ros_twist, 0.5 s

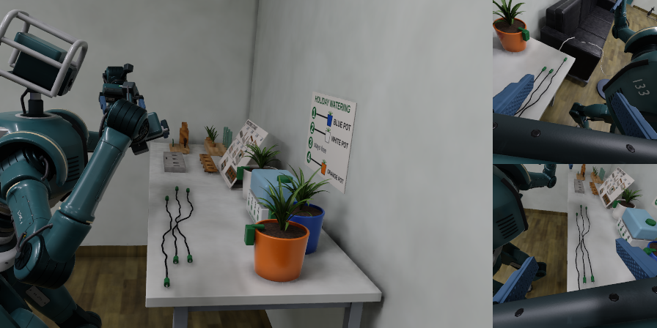R 307 -260 372, 10 92 -38, 93 4 36, 110. L 253 183 380, 20 -85 -49, -97 -25 4, 110. Base. Camera 319 -1343 584, 22 95 -23, 98 -20 8

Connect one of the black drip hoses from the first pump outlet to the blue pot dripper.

right_twist: {linear: {x: 0.000, y: 0.000, z: -0.083}, angular: {x: 0.00, y: 0.00, z: 0.00}}
right_gripper: {position: 0.110}
left_twist: {linear: {x: 0.000, y: 0.000, z: -0.083}, angular: {x: 0.00, y: 0.00, z: 0.00}}
left_gripper: {position: 0.110}
cmd_vel: {linear: {x: 0.001, y: 0.000}, angular: {z: 0.000}}
